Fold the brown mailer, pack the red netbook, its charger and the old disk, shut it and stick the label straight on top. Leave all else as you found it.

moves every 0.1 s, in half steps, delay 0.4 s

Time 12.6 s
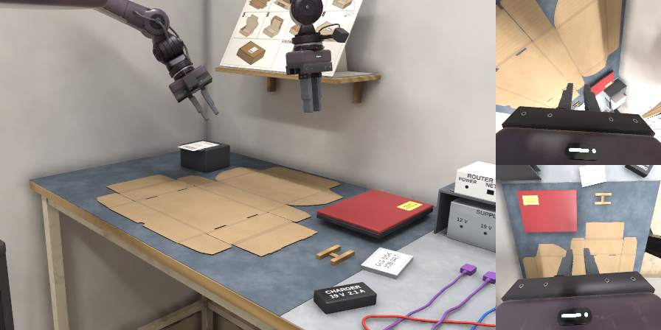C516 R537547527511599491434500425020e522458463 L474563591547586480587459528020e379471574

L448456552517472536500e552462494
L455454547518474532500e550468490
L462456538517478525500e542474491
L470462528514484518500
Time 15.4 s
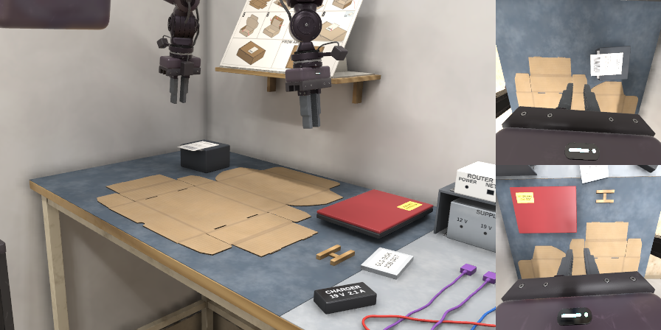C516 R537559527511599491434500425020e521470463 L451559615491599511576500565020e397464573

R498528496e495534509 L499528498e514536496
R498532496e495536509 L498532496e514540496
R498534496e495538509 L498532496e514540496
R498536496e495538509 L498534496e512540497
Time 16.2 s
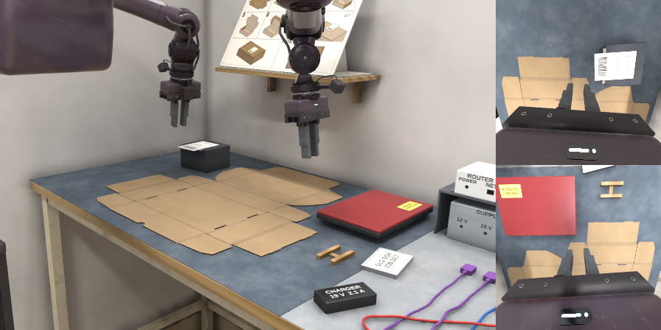C516 R537575527511599491434500425020e521486463 L451575615491599511576500565020e397480573

R498528496e495532509 L498528496e512534497
R498530496e497536508 L498530496e512538497
R498528496e497538508 L498526496e510540498
R500518496e497528508 L498518496e510530498
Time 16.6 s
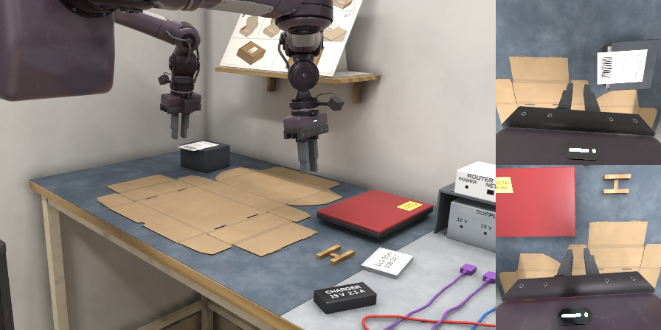C516 R537583527511599491434500425020e521493463 L451583615491599511576500565020e397487573

R498506496e496514506
L498500496
R498500496
hold
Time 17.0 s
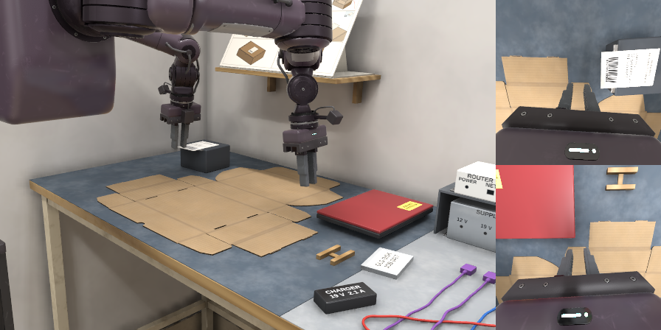C516 R537591527510599491434500425020e522501463 L451591615491599511576500565020e396496573

hold
R498532496e490508513 L497532499
R497564497e483512522 L497564497
R497576497e480522530 L497576497
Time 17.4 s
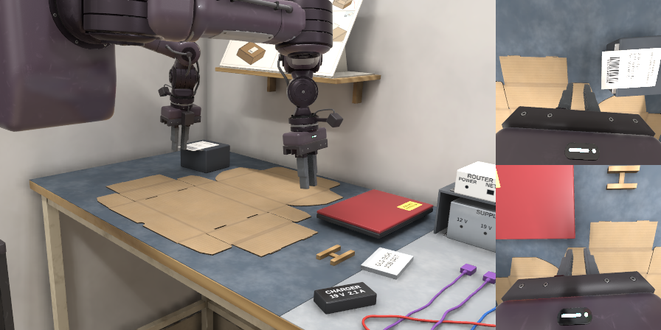C516 R537591527511599491434500425020e522502463 L451591615491599511576500565020e396496573

R499570498 L497570499
R498554494 L497552497
R498536494 L498534496
R498524496 L498522496
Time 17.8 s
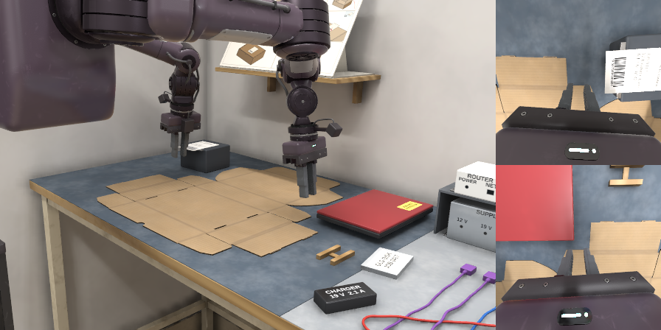C516 R537600527510599491434500425020e519504466 L451601615491599511576500565020e399502572

R498518496 L498516496
L497510497
R498510496
L497508497498502501500
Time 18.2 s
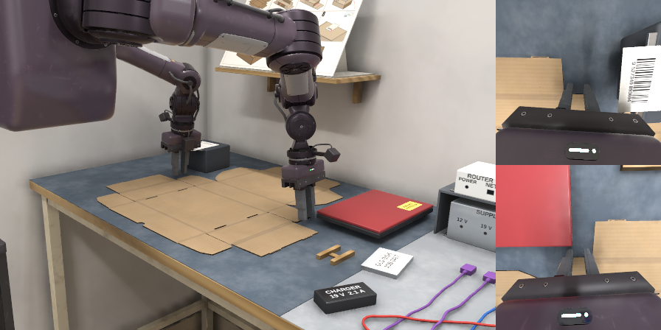C516 R537611526510599491434500425020e518508467 L451611615491599511576500565020e402507570

hold
L497508497500500500500
hold
hold
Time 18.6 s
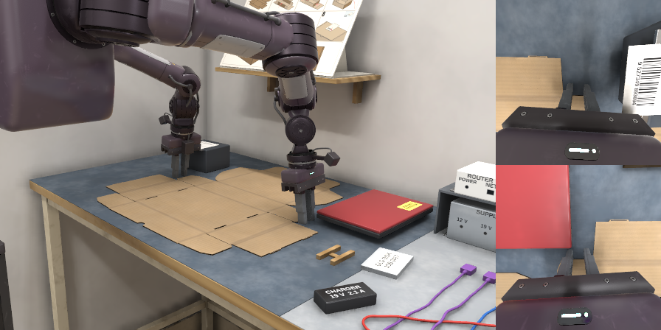C516 R537612526511599491434500425021e517510468 L451612615491599511576500565020e403509570

R490506506 L506506489
R482504514 L513502479
R480504515501500502500 L513502479
hold
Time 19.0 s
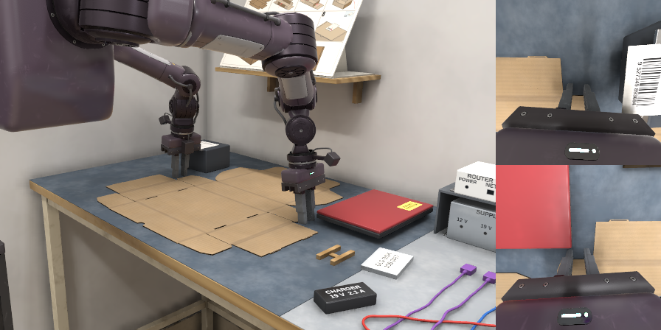C516 R537612526510599491434500425021e517510468 L451612615492599510576500565020e403509570

R480504504 L505502481
R476504499 L501502476
R472504496 L497502471
R469504493 L494502470
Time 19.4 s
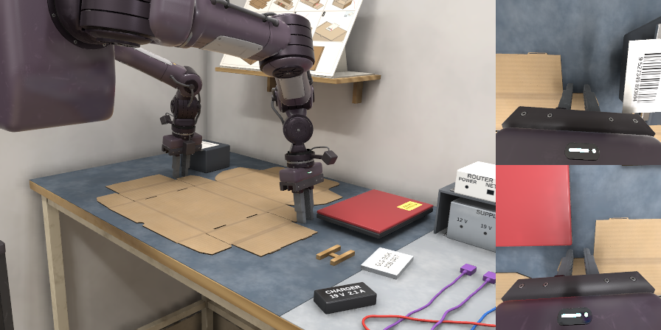C516 R536612527512599489433500426020e515510470 L451612614490599511576500565020e403509569

R472504495
R476504499504498505500 L503502477497504497500
R479502502512498497500 L505500481504504490500
R480500504519496488500 L506498482511502480500
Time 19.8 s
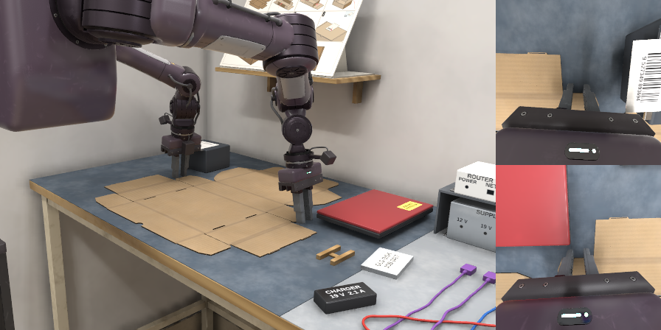C516 R535612526512599489432500426019e517509468 L450612613490599512576500565019e399508571

R481498506523496484500 L507496482513502475500
R480496504522498486500 L508496484513502475500
R479498502515512494500 L508496484508488484500
R483496505508524503500 L506496482499476492500
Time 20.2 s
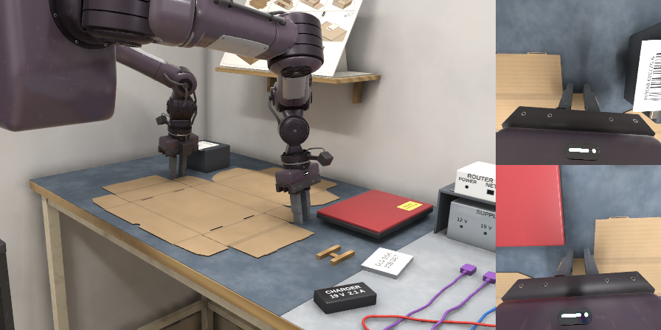C516 R534612525516598494433507427019e521508462 L449612612494598517576493565019e392506574

R483480511509516511500e502492499 L514480481488484492500
R480462519512502519500 L520460476481498491500
R469446528512498523500 L530446468478504490500e503476503
R460442539509496522500 L539444458477506492500
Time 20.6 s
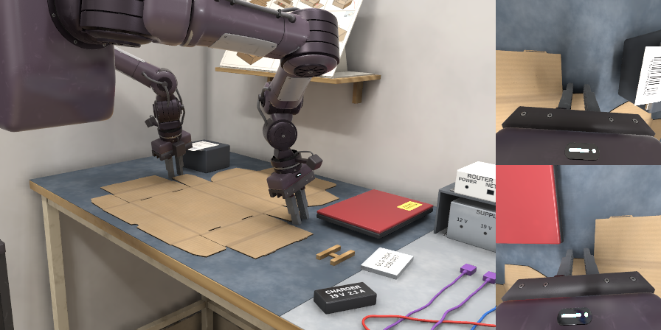C516 R533611524527596504430523433020e524509457 L448611611505596527569477569020e383506575

R448448552506496519500 L551450446481504495500
R439462562502498514500 L560464436485502500500
R441478562499502509500 L558478441493500503500
R442486559498502505500 L554484443496500502500
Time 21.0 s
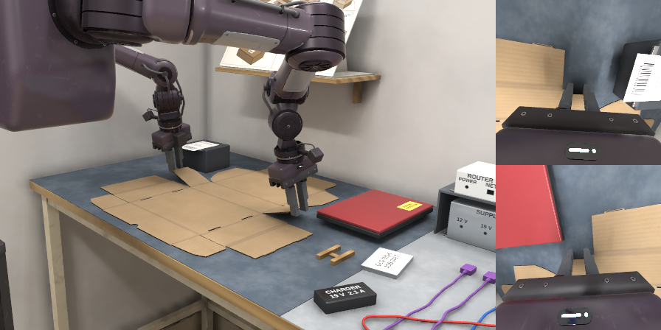C516 R531602526517598507425517437020e526504454 L450602609508598517565482574019e382501576

R444500552 L549498440498500501500
R447518548 L546518444
R454540541 L540540451
R466554534 L534554462e550526479
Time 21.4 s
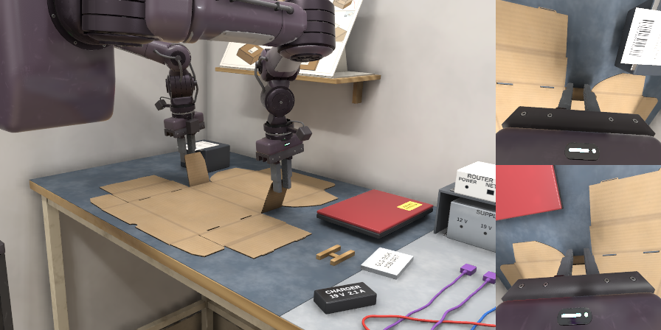C516 R519595539508599507424511436021e519503466 L463595598507599508567489574020e391500574

R478558520 L522558475
R489550509 L512552486
R496528502502500499500 L503530492
R500502496502498499500 L497500497
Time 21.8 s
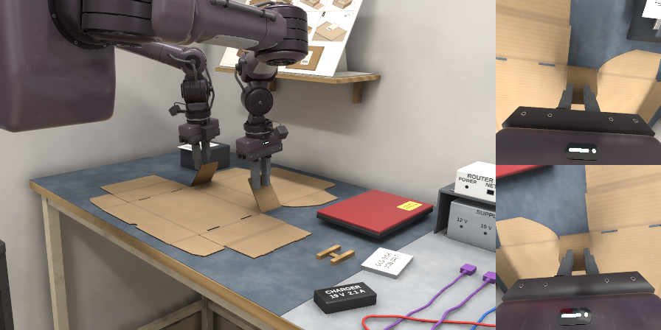C516 R509601549508600506424510436020e509508477 L473601587507599507567490574020e401505571

R512466482503494497500 L485466511503506497500
R525434466506488493500e553456460 L470434526507512495500
R532436443502490495500 L447436533506510498500
R532460421497494497500 L427460533503506503500
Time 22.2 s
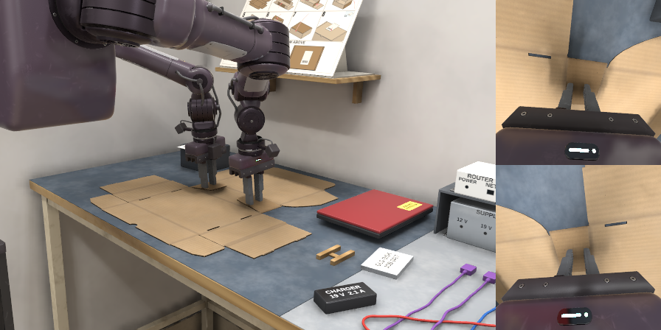C516 R506609552508599506424510436021e506512479 L475609584507599507566490574020e404508569

R522482413494496500500 L415482525502504506500
R507498408492496501500 L409496510501504508500
R485508407492498501500 L408508489499502509500e444494506
R465514406492498501500 L407514470499502509500e441494503
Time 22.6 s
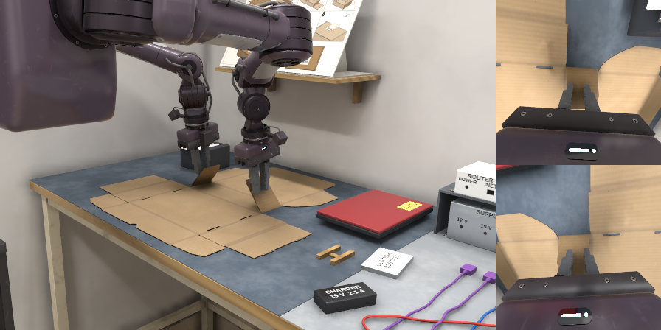C516 R512599543511599509429514431020e519503467 L466599590509599510571486569020e390501575

R455516408491498499500e515502463 L407516459499502507500e437500500
R453518409491498499500e511488474 L408516456500502506500e438502498
R453518409492498501500e510486476 L408518456501502508500
R453518409492498501500 L409518458499502509500
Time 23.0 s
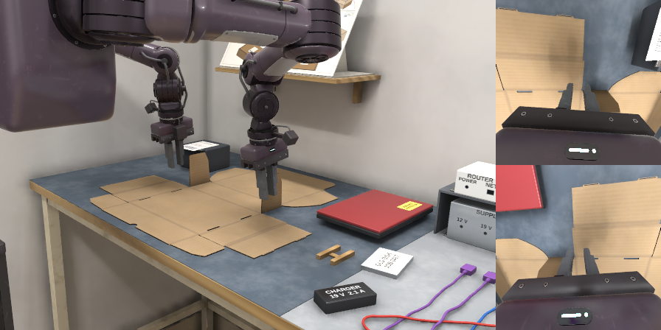C516 R512598523510599504431510429020e526503453 L447599591504599511573490567020e374499576

R453516409492498501500 L409518458499502509500
R452518407492498501500 L408516456499502509500
R453518409492498501500 L408516456499502509500
R458516416492498501500 L413516458499502509500
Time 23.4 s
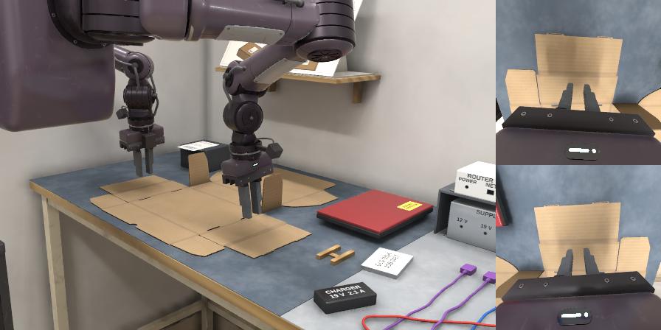C516 R502603503511599498432506427020e529502447 L426603581499599511575494566020e359500574

R474510448 L448510474
L484502492
hold
hold
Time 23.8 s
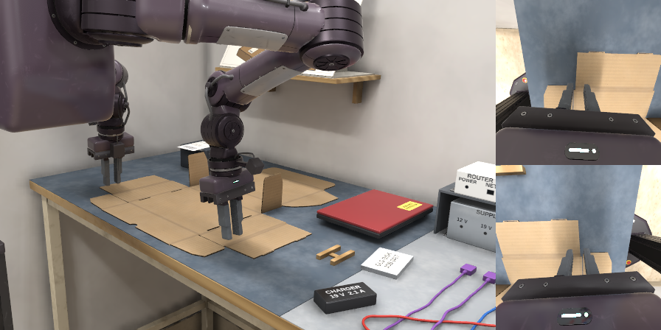C516 R492606483510599492433501426020e530506440 L406607572492599510576499565020e346501570

L501498497
R498498496
R497504497 L498504494
R494514500 L498514494
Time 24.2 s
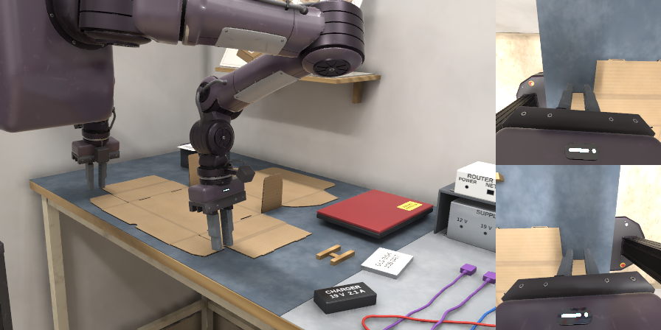C516 R490607479510599491433500426020e530506440 L402607570491599510576500565020e344501569

R491520504499500498500e493508525 L500520496
R492522506 L502522495
R489516509 L504516490502500499500
R483508511 L512506482e525500509
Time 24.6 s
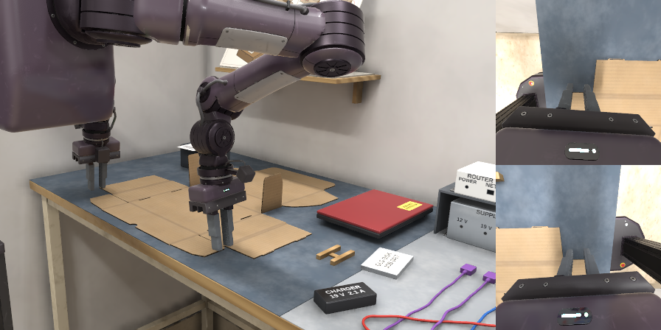C516 R489608479510599491433500426020e530507440 L401608569491599510576500565020e345502570

R483502511 L514500481e525498509
R489502509 Le512504504
R489500509508498499500 L513500484501502491500
R489498509518498490500 L513498484507502482500
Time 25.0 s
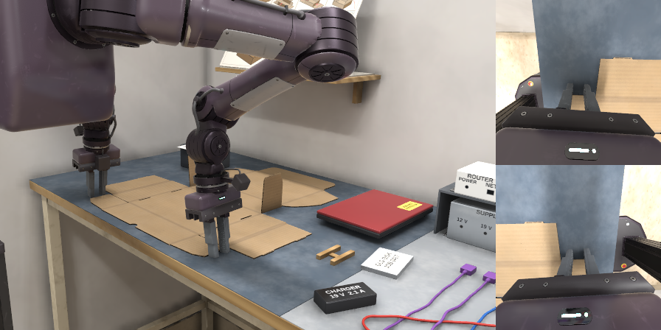C516 R487612480511599490433500426020e529509444 L402612569491599511576500565020e346503570

R489496509524498485500 L513496484513502475500
R489494511526498485500 L513494484514502472500
R489494509521508489500 L513494484510494478500
R488496507513522495500e492502523 L511496485504480488500
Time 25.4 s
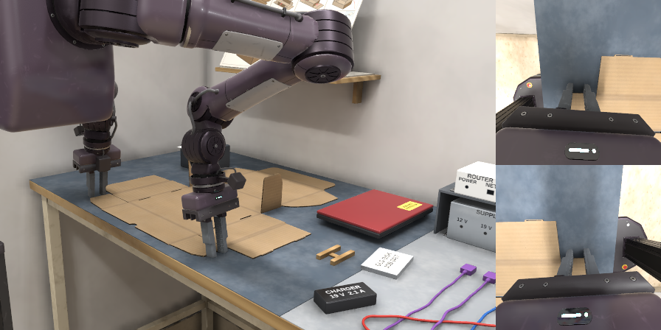C516 R487612481515599492433504426021e528510447 L402612568492599515576496565020e345502570

R486488508509522505500e500478515 L512486482494478492500
R485470515511510517500e513458479 L517468480485490489500
R475452523514500522500 L525452472478500488500
R466442534514498522500 L531444461476504489500
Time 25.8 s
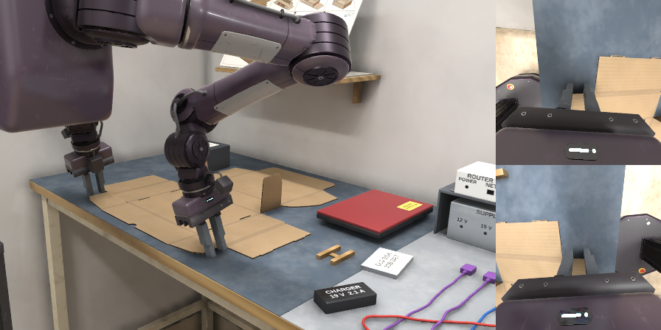C516 R486611481526596504433521429020e527511448 L402611568504596526573479565020e337502566

R456446545509500520500 L544446451479504491500
R445456556503500518500e491476536 L553458441481502497500
R438470565502502514500e480472567 L560474436487500501500
R446480562500502506500e469472580 L557480444494498502500
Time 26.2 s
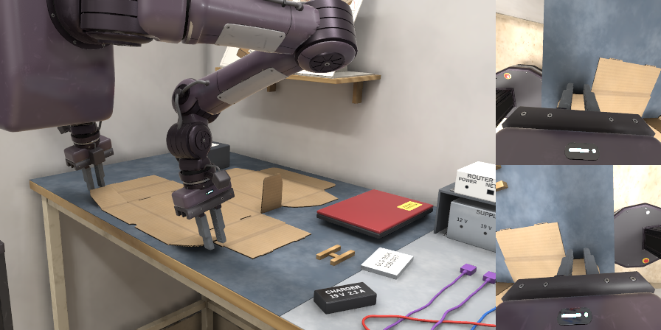C516 R485604482519598506426518435019e530502444 L403603566506598519566482573019e333499563

R445494556e459472584 L553492441e589498536
R445510549501500502500e455488580 L551510440
R451530544 L547530446
R462550538 L537550454
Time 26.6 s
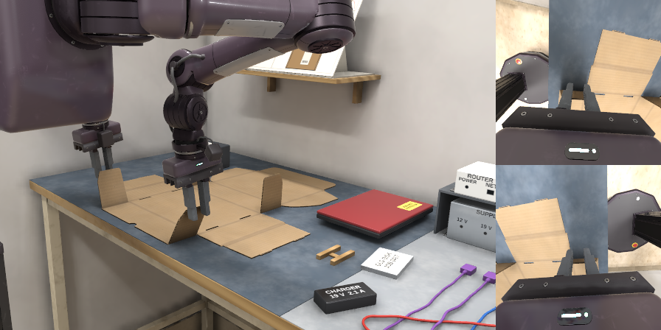C516 R474595493509599506424511436021e525496457 L414595555507599509567488574020e346499570

R473558529 L528556469
R485556515 L517556480
R492540506 L508540488
R497518499 L502518495
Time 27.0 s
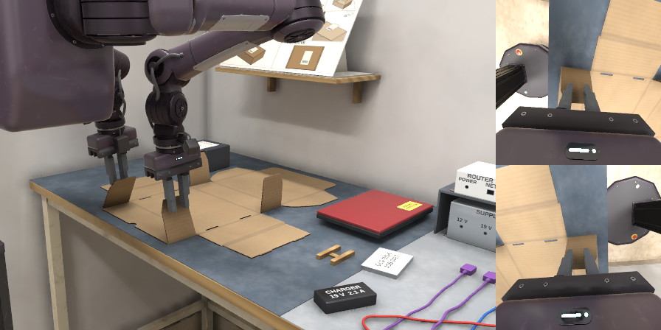C516 R464598503508599506424510436020e517496470 L424598545507599509566489574020e361501575

R507482491504496498500 L493482505501504497500
R521446478505490496500e522456480 L483448520505510496500
R541434468504490494500 L474434541505512496500
R560450462500492496500 L466450560504508500500
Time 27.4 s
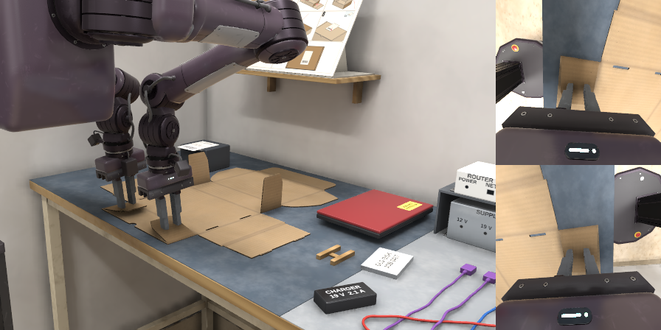C516 R460609508508599506424510436020e512505475 L428609540507599508566489574020e370508575

R576474459495494498500 L466472575502504506500
R587492464491496499500 L471490586501504508500
R593504468491498499500 L475504591501502508500e470486491
R595514473491498499500 L480512593501502508500e488490496
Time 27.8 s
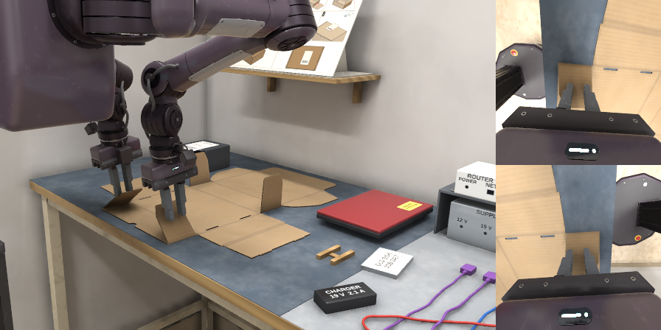C516 R466599503511599509429514432021e519495467 L424599547510599510571486569020e356501574

R592518476491498499500e522504439 L484516591499502509500e507494501
R593520478489498500500e517506447 L484520591500502511500e514500507
R593522478490498502500e511502459 L485520593502504510500e525502507
R595522479491496499500e508504468 L485522593502504510500
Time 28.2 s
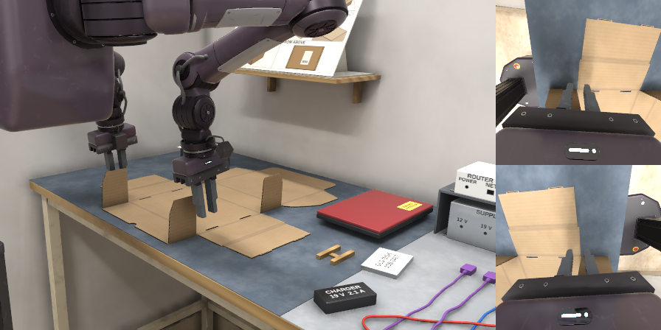C516 R486598496511599504431510429020e527492451 L418598566504599511573489567020e348498571

R589520480491496499500e508520468 L487518588501502508500
R577518481492498501500 L490516574501502508500
R558514484496500500500 L491512556500502506500
R539508490497500499500 L492506538
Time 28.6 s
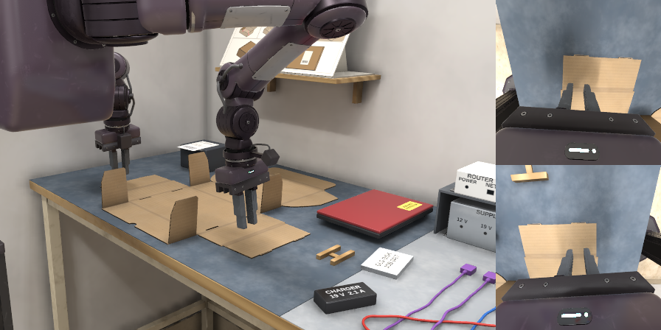C516 R507603492510599496432504427020e531493441 L414603588497599510575495566020e352498573

R521504493 L494502522501500502500
R507500497
hold
L501498497
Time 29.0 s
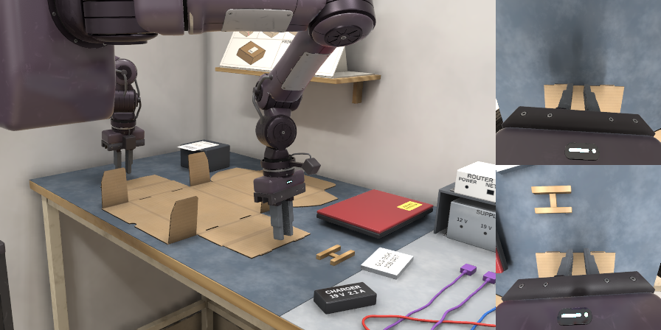C516 R522607489510599491433500426020e531495437 L412607603492599510577500564020e358499574

hold
hold
hold
L499498498
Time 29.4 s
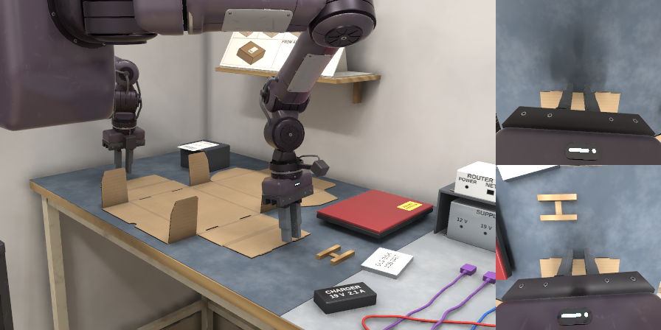C516 R524607489510599491433500426020e531495437 L411607605491599510576500564020e358499574

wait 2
R496510502 L502510499
R493520503 L504520500
R490524502 L504524498501502502500
R491522504 L504522498
R486514508 L511512489502500499500
R482502514 L514502481
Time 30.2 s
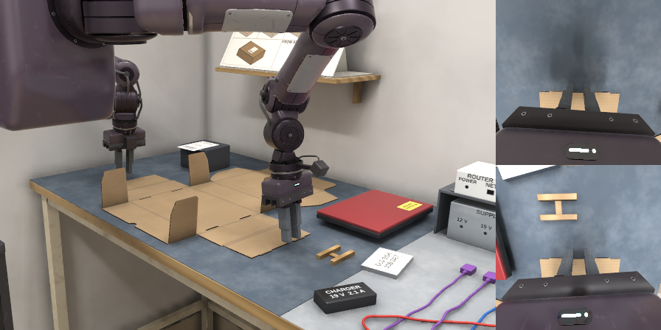C516 R524609489510599491433500426020e531497438 L412609605491599510576500564020e360500575

R482502514500500500500 L513502484
R488502512503500501500 L510502487499502498500
R488500512513498495500 L512500486505502487500
R488498512522498486500 L512496486512502478500
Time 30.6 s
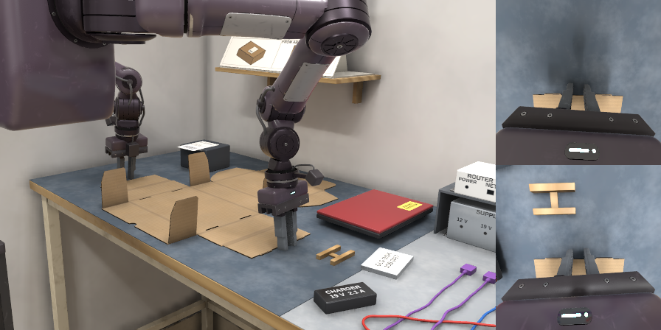C516 R522612491511599490433500426020e530499441 L413612605491599512577500564020e362502575

R488496512526498485500 L512496486515504474500
R488494512524500485500 L512494486513500475500
R487496510516514491500 L510496487508488484500
R486494508511526500500e498504505 L510494487501478491500
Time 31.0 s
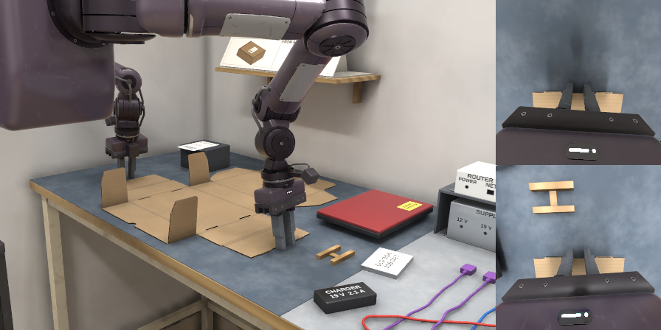C516 R522612491517598493433506426021e531499439 L413612605494598517576493565020e357501574

R487480510511516511500e504488483 L512478486490484491500
R485458515514500518500 L516458482480500489500
R479438522513492521500 L523438473479508487500
R473428529510490520500 L527428467483510490500
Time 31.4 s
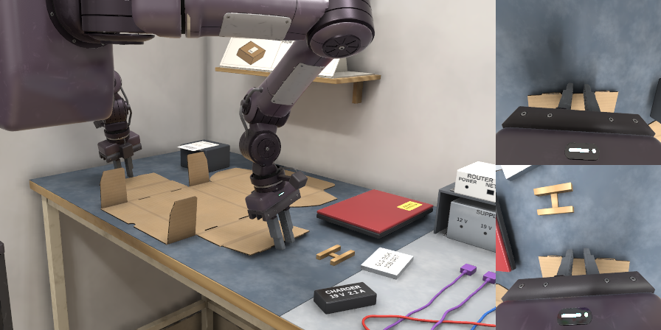C516 R521611490528596502429522433020e531499437 L413611604504596527570478568020e349502571

R466424534505492513500 L532426463486508497500
R462426540501494508500e497466523 L539426460490506502500e518476512
R458430546499496507500e493464546 L546430455494504502500e530476509
R454434550498498505500 L546434450496504502500e535480511
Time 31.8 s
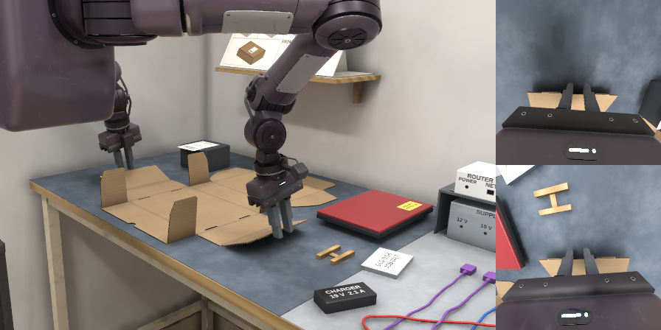C516 R519601493517598508427518435020e532493428 L415601602510598517568481571020e345498570

R449442554498498505500 L550442442494502502500e545480514
R443452556498498505500 L554450438495500504500
R440464560497500503500 L559462434497500503500
R441474562497500503500e467470586 L559474434497500503500e570472512
